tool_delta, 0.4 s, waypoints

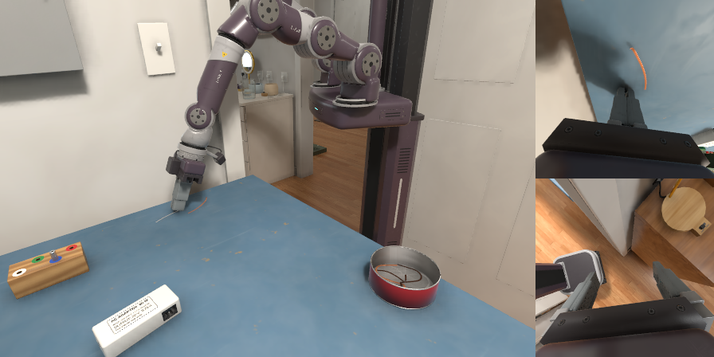R -214 207 1147, -4 91 -42, -100 -2 3, 94. L -242 351 651, -34 91 -23, 55 -1 -84, 4. Base. Camera 1148, -2 41 91, 100 5 0

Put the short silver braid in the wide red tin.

R500500500500500500500 L502500504500500500497 B500500500
